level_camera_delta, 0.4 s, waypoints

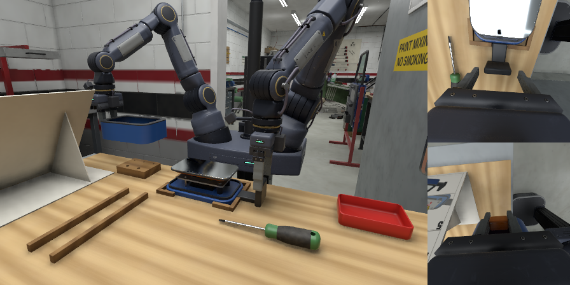R -371 192 844, 1 100 0, 40 0 92, 36. L 123 250 554, 0 100 0, 40 0 91, 88. Base. Camera 1198, 0 28 96, 100 -1 0

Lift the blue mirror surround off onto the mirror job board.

R392511542500500500466 L500500500 B500500500
